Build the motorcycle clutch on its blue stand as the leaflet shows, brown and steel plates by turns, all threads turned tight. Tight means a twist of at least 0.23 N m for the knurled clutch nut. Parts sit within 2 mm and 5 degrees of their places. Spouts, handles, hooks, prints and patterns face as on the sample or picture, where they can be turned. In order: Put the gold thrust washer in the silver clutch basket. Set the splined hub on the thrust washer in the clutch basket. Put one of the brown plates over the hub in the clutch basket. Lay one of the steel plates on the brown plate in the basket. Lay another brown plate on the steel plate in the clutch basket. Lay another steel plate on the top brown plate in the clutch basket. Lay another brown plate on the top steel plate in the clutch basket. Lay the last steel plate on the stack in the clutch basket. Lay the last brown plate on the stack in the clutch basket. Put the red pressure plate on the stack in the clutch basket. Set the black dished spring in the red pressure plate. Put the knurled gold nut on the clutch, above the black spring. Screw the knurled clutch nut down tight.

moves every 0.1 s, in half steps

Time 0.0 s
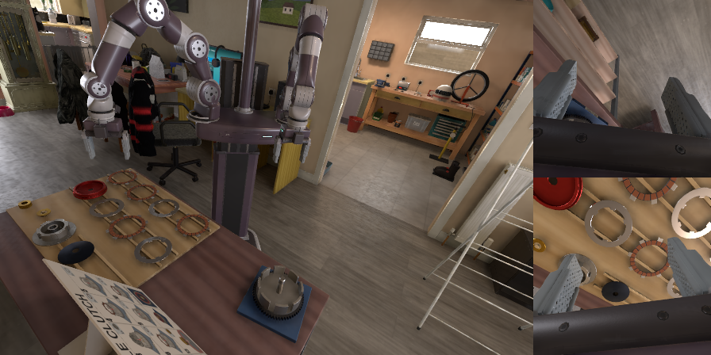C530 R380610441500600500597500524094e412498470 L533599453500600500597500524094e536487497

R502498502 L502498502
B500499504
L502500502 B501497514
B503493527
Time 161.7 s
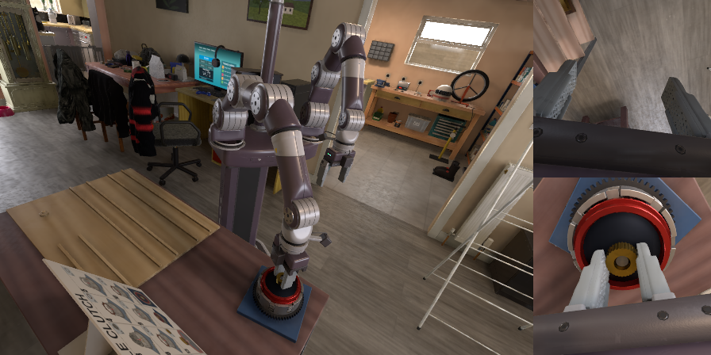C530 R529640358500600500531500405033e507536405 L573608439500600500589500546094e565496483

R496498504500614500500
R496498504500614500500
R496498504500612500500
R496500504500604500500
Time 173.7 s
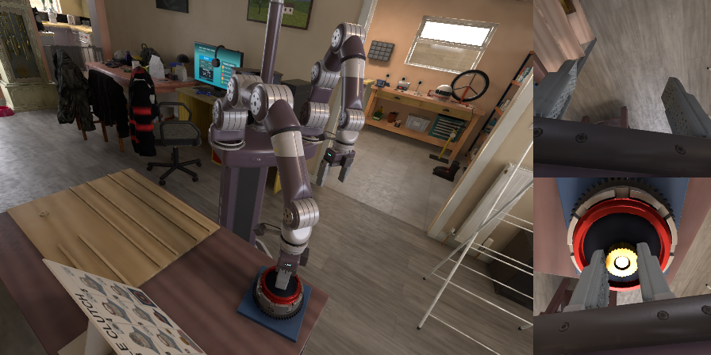C530 R529641358500600500532500595033e507536405 L573608439500600500589500546094e565496483

R498500504500612500500
R498500504500610500500
R498500504500610500500
R498500504500612500500
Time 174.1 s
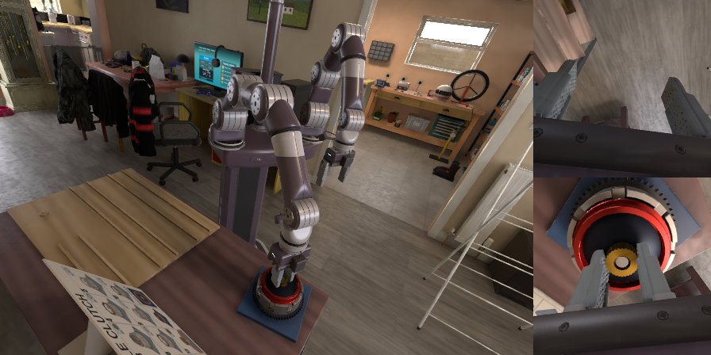C530 R529641358500600500592500540033e507536405 L573608439500600500589500546094e565496483

R498500504500612500500
R498500504500610500500
R496500504500610500500
R496500504500612500500
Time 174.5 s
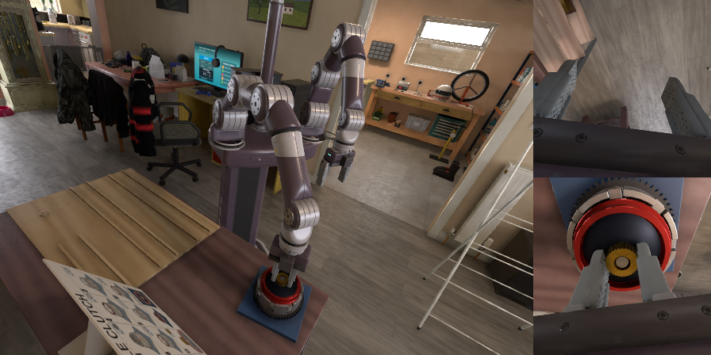C530 R529641358500600500591500459033e507537405 L573608439500600500589500546094e565496483

R496500504500612500500
R496500504500610500500
R496500504500610500500
R496500504500612500500
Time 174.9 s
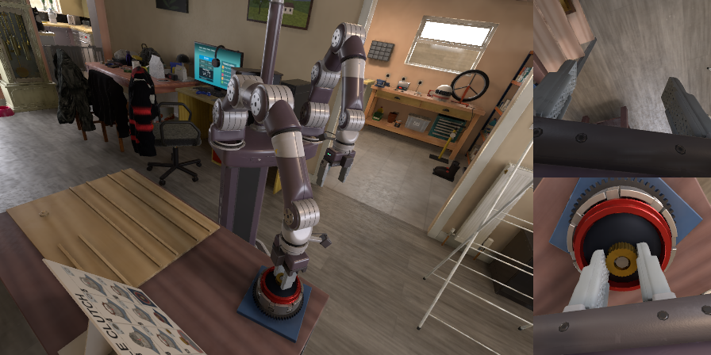C530 R529641358500600500530500405033e507537405 L573608439500600500589500546094e565496483

R496500504500612500500
R496500504500610500500
R496500504500610500500
R496500504500604500500
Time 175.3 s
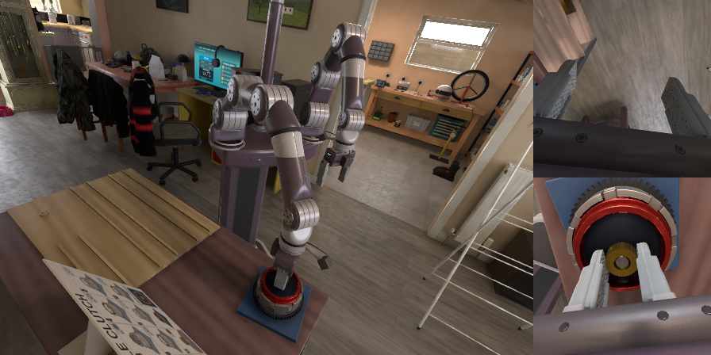C530 R529641358500600500450500414033e507537405 L573608439500600500589500545094e565496483

R496500504500566500500
hold
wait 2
R498498502500500500500
hold
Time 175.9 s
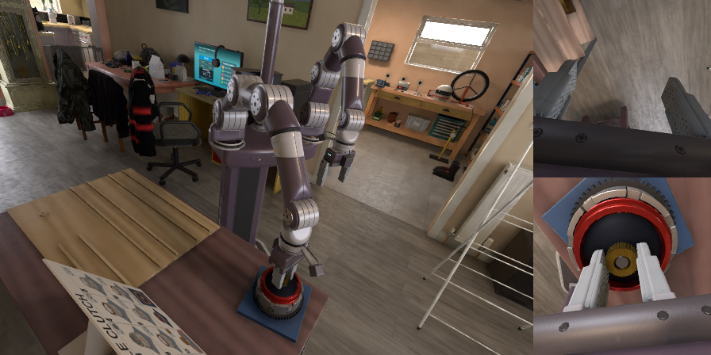C530 R529641358501600500426500432033e507537405 L573608439500600500589500545094e565496483

hold
hold
R498498502500500500500
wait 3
R498498502500500500510
R498498504500498500508
